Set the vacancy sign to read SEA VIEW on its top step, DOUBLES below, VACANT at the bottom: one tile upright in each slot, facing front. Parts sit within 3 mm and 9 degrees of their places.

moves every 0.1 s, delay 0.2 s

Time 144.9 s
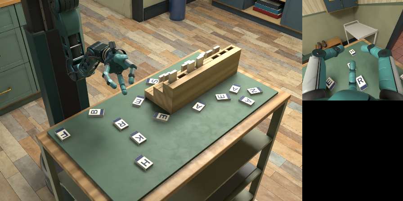C539 R469675483523525406421561497050t500467652i529517653m471517652e413717574

R445493471502516494500
R443493474502515494500
R442492477502515494500
R441491480501515493500
R440490482501515493500
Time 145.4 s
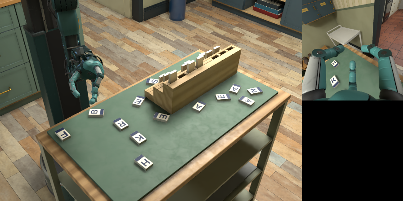C539 R439672468500528404430569520050t500467652i529517653m471517652e412717568

R440489484502514493500
R440489485502513494500
R443490487501513494500
R448490489501512494500
R459492492501509496500
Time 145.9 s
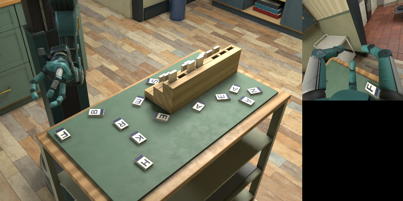C539 R408667458480532407446575537050t500467652i529517653m471517652e408714557

R470494495501506497500
R484497498
R495498499500502500500
R500500500
hold
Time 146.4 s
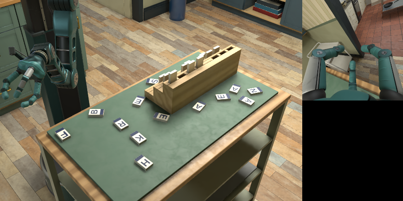C539 R391664455472535411456578544050t500467652i529517653m471517652e404712551

hold
B500500503
B500500509
B500500517
B500500524
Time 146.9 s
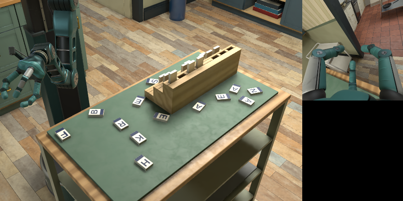C539 R392664455471535411455578545050t500467652i529517653m471517652e405712551

R501500500 B500500530
B500500537
B500500543
B500500549
R501500500 B500500554
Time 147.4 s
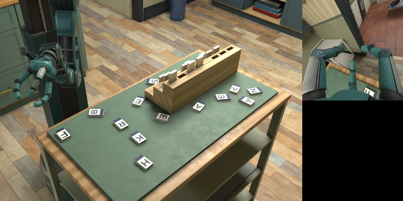C539 R406664456481535408451578540050t500467652i529517653m471517652e410712552

B500500559
B500500564
B500500569
B500500574
R501500501500499499500 B500500578
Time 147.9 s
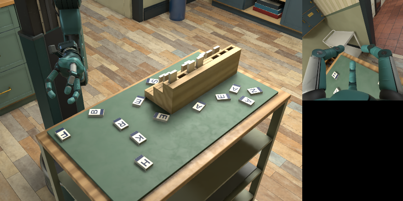C539 R435664461500535406444578529050t500467652i529517653m471517652e419712557

B500500580
B500500583
B500500585
B500500587
B500500589
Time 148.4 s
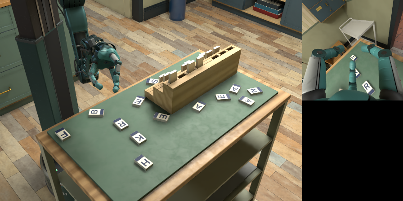C539 R472664478528535410439578511050t500467652i529517653m471517652e429712565

B500500589
B500500589
B500500589
B500500588
B500500586
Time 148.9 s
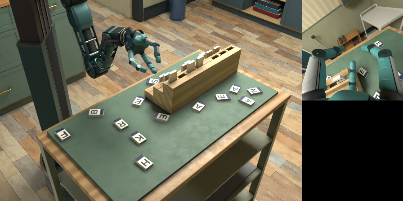C539 R505664508554535424438578491050t500467652i529517653m471517652e437712577

B500500585
B500500582
B500500579
B500500575
B500500571
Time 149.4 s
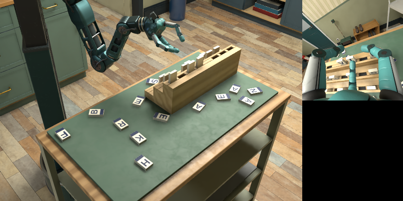C539 R527664545575535444444578473050t500467652i529517653m471517652e441712591

B500500566
R500500499 B500500561
B500500556
B500500551
B500500545
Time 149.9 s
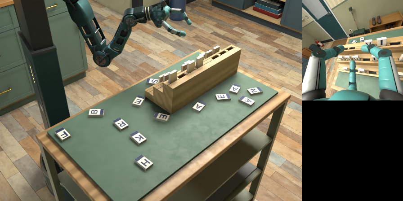C539 R535664578586535463452578460050t500467652i529517653m471517652e441712601

B500500539
B500500532
R500500499 B500500526
B500500519
B500500512
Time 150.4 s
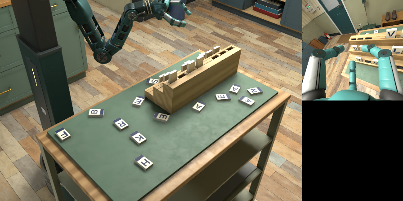C539 R536664599591535476458578454050t500467652i529517653m471517652e440712607

R500500499499501500500
B504500501
R500500500500500500500 B513500499
B523500499
B533500500
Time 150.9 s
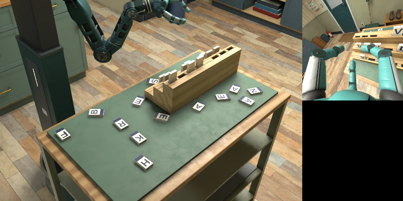C539 R536663603591534478459578452050t500467652i529517653m471517652e441712609

B542500500
B550500500
R501500501 B557500500
B563500500
B568500500
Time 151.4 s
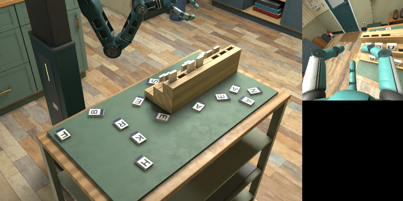C539 R551664617591534479459578452050t500467652i529517653m471517652e457712625

B571500500
B571500500
B572500500
B570500500
B568500500
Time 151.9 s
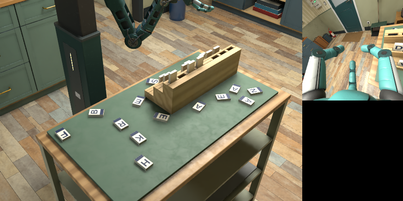C539 R578664642591535479459578452050t500467652i529517653m471517652e484712650

B563500500
B557500500
B551500500
B543500499
B534500500
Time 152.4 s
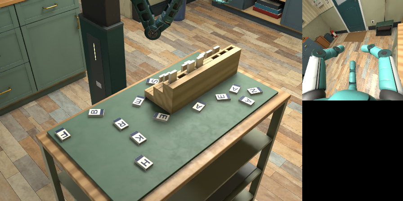C539 R602664665591535478459578452050t500467652i529517653m471517652e507712672

B524500500
B514500500
B505500498
B500500491
B499500480
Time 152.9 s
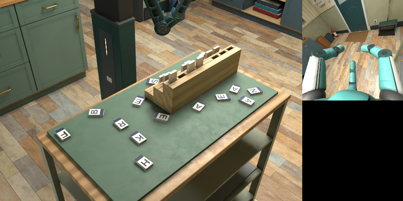C539 R612664674591535478459578452050t500467652i529517653m471517652e515712680

B500500467
R501501499 B500500456
B500500445
B500500436
R499499499 B500500429
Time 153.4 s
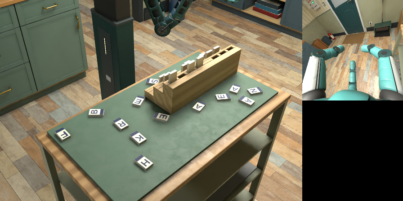C539 R611664659589535469454578457050t500467652i529517653m471517652e516712674

B500500424
B500500420
R500500500 B500500418
B500500419
B500500420
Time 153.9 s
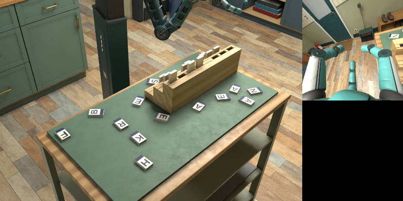C539 R604664622577535447445578470050t500467652i529517653m471517652e516712661

B500500424
B500500429
B500500437
B500500446
B500500457
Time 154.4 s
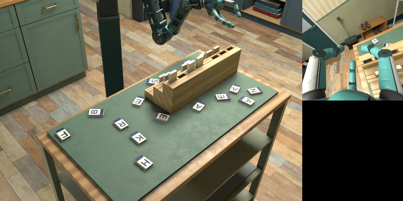C539 R586664587560535428439578486050t500467652i529517653m471517652e513712650

R501500501 B500500468
B500500480
B500500491
R501500501
hold
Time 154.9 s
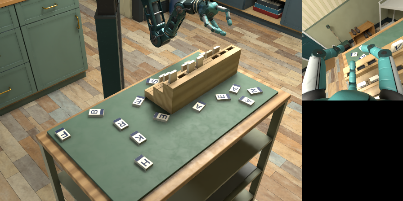C539 R576664574550535421438578494050t500467652i529517653m471517652e511712645

hold
hold
hold
R492504496505499502500
R483509492510498504500
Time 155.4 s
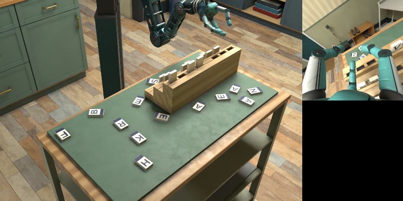C539 R576664574550535421438578494050t500467652i529517653m471517652e511712646

R471514487515497506500
R463519484519497509500
R455523483522496512500
R449525484524494515500
R443526486524493515500
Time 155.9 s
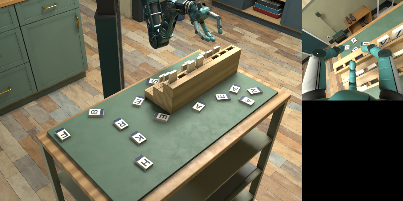C539 R561673568548561437428568511050t500467652i529517653m471517652e507709633

R441526488523492515500
R440527492522491513500
R440527495519491511500
R440529497515491508500
R442531498512491505500
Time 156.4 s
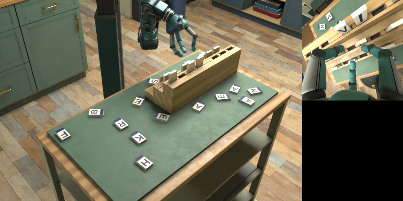C539 R530687563536589472412542520050t500467652i529517653m471517652e493701616

R445535498508492501500
R449539498505493498500
R457544500504496495500
R468546501504499494500
R482541501
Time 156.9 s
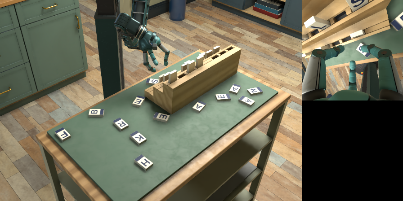C539 R503706562539592490409540514050t500467652i529517653m471517652e478702620

R494531500
R500518500501500501500
hold
hold
hold
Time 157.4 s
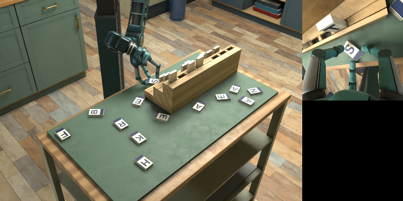C539 R498720563542591493411542515050t500467652i529517653m471517652e477705625

hold
Ri491495500m509495500
Ri492496501m507496501
Ri491495500m508495500
Ri490494498m510494499
Ri489493497m510494498
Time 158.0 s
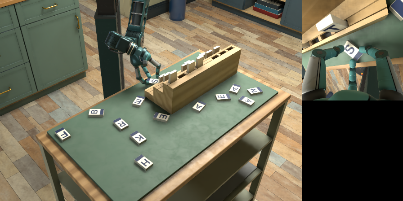C539 R498720563541591493411542515040t500467652i523513653m477513653e477705625

Ri488493496m510494497
Rm512493496
hold
hold
R500491500
R498479499499500500500
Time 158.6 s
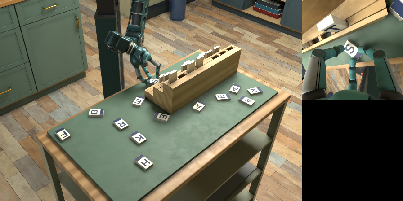C539 R498720563541591493411542515038t500467652i521512654m479512654e477705625

R490467493495500500500
R479463486492501500500
R468471474493501500500
R461484464496501500500
R461494461499500499500
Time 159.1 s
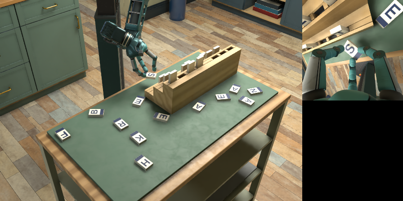C539 R488705555541590484411543513038t500467652i521512654m479512655e471699618

R465500464501499499500
R470503469502499500500
R473505473502499501500
R476507478503499501500
R480511482503499501500
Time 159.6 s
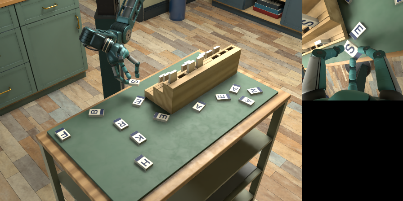C539 R473705539543590487411544512038t500467652i521512654m479512655e460682605

R484519488504500501500
R487526493504502501500
R493528497
R497526499
R500516500
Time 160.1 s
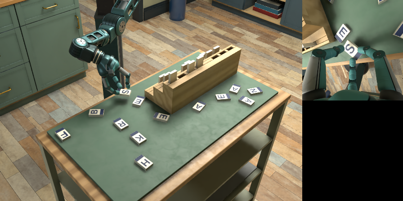C539 R465716533542591493411543515038t500467652i521512654m479512655e456670599

R500506500
hold
hold
Ri506504500m496502500
Ri509505500m493504500
Ri508505499m491505500
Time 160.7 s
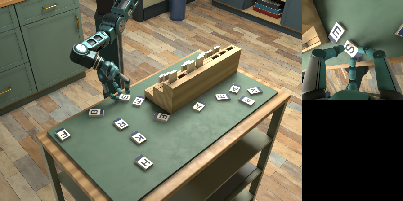C539 R465719533542591493411542516038t500467652i521512654m479512655e456670599

Rm494504500
Ri500500499m499501499
hold
Rm502499499
hold
Rm501500499
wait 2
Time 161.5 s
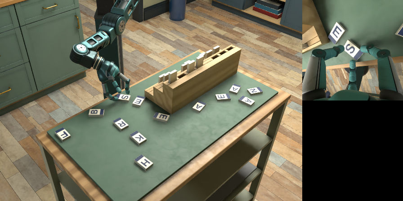C539 R465719533542591493411542516047t500467652i528516653m473515653e456670599

R500488500i502501500m497501500
R500477499501500502500
R501472496503503511500
R503474493506507520500
R506482493508514525500
R506490494508520526500
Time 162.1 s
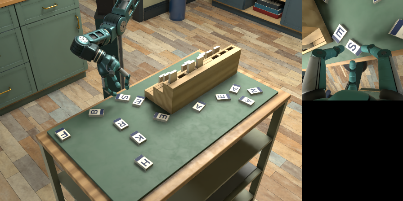C539 R465710532528596495406528521050t500467652i529517653m471517653e460671598

R507497496506524524500
R506498497504527522500
R506499499501529520500
R507499500498530519500
R508501502496531517500
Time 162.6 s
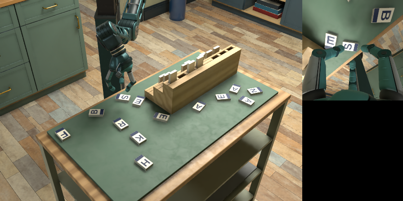C539 R467707530486599502422488561051t500467652i529517653m471517653e475678596

R508505502494530516500
R507515504493527516500
R506525506494522514500
R504530505497513509500
R501528502
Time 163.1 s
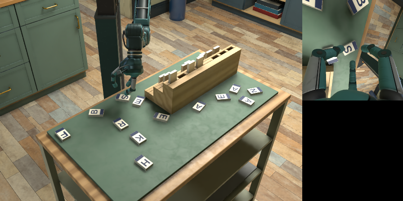C539 R470712532461592506466480592051t500467652i529517653m471517653e489688602

R500518500
hold
R500500500
hold
hold
R500500500
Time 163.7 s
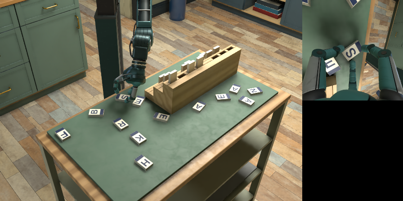C539 R471720532459591507470479593051t500467652i529517653m471517653e490691605

R500500500500501500500t500505500i494497499m506497499
R500500499500503500500t500511500i489494499m510494499
R500500499500503500500t500512500i489494500m511494500
Rt500511500i490494500m510494500
R499500500t500506498i492496497m508495497
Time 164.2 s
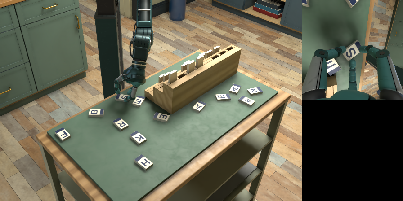C539 R471720532459591508473479594033t500476652i521512652m478513652e490690604

Rt500514493i483490490m519489489
Rt500523487i475486482m530483480
Rt500522488i481489487m528484482
Rt500520490i494496496m525486485
R500495501t500515494i508505507m519489490
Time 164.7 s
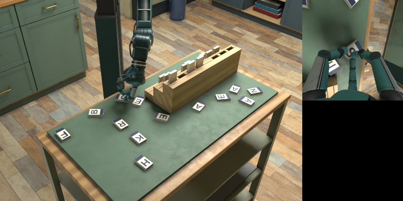C539 R470720532459591508473479594017t500477652i497498639m480512653e490690604

R500484501t500512495i513507510m516491492
R504472500497495504500i510506507
R511464500494487510500i504502502
R517463502492479515500t500514494i499499499m517490491
R521465505491475518500
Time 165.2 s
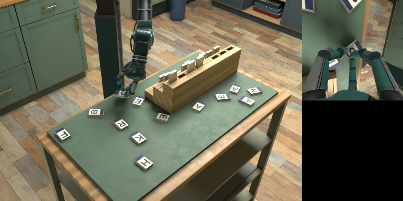C539 R473708531451587497463482591019t500477653i507504646m480512653e492690604

R522469507493474521500t500516493i495497497m520488489
R522471507494474522500t500519491i493496495m523487486
R523474507495475523500t500521489i492495494m526485483
R524476509496475524500t500524488i492495494m529483481
R525478510497476525500t500526486i493496494m532482478
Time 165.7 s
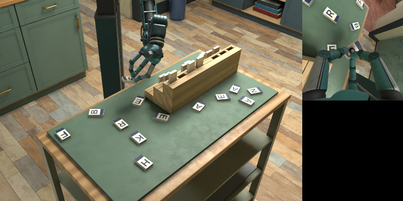C539 R483693534433565463435474572014t500477653i500500642m480512653e501698613

R525480510498477525500t500521490i501501501m525485484
R526481510499477526500t500514494i510506508m518490491
R526483511499478526500t500512495i514508510m515491492
R527485511499478527500i510506506
R526486512499479528500i504502502
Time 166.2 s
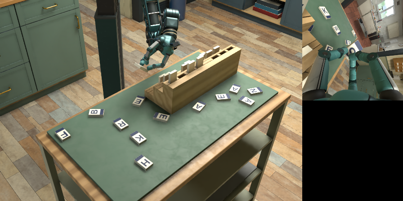C539 R496682538434531432429445544016t500477653i503502645m480512653e507705625

R527487512500480528500
R528489512500480528500
R528490513500481529500
R528491513499481529500
R528491514499482530500
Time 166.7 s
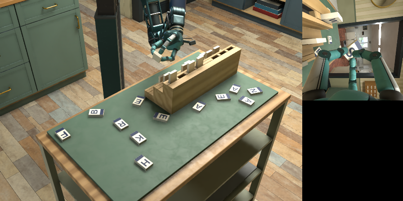C539 R511675544455502410453414522020t500477653i507504647m480512653e508710636

R528492514499482530500
R529493514499483530500
R530494514498483530500
R530494515498484530500
R530495516497484531500
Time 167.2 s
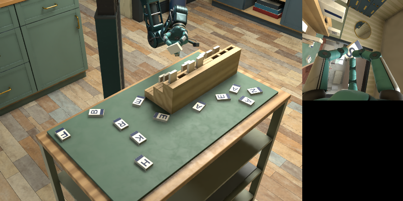C539 R527670551490484402498401516019t500477653i507504647m480512653e507713645

R530496516496484531500
R530496516496485531500
R530497516496485531500
R530498517495486531500
R530498517494486531500
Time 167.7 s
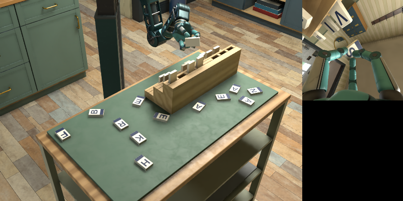C539 R543668560528483405544415528019t500477653i507504647m480512653e507714650

R530499517494487532500
R530499517493487532500
R530500518493487532500
R530501518493488531500
R530502519492488531500
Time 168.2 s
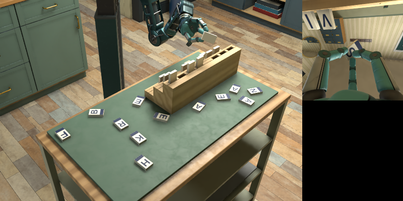C539 R560668570556497417573454551019t500477653i507504647m480512653e509714652

R530503519491488532500
R529504519491489532500
R528506519491490531500
R528508519491490532500
R526510518491490531500
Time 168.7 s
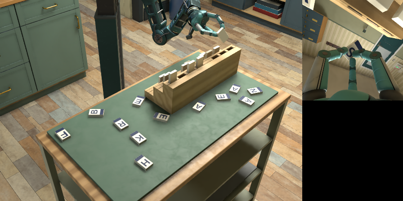C539 R575670580566520428572506569019t500477653i507504647m480512653e515713653

R524513517492491529500
R518518513494493523500
R511520508497495515500
R504517504499497507500
R501509502
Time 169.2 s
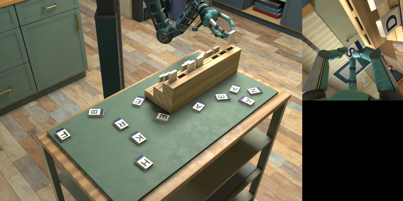C539 R586679588562541433551544574019t500477653i507504647m480512653e518712656

R500502500500500500500
R500500500
hold
R499501500
R499503500
R499505500500501500500
R500506500
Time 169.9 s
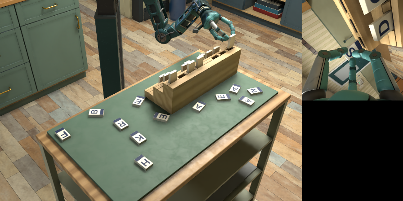C539 R586681588562542434549545574019t500477653i507504647m480512653e516713657

R500508500
R500509500
R499509500
R499508500
R500506500
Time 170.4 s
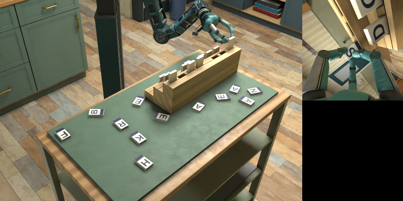C539 R586685588561542433550545574019t500477653i507504647m480512653e514714658

R500503500
hold
hold
Rt500510495i501501500m513492493
Rt500502498i510506504m505497497
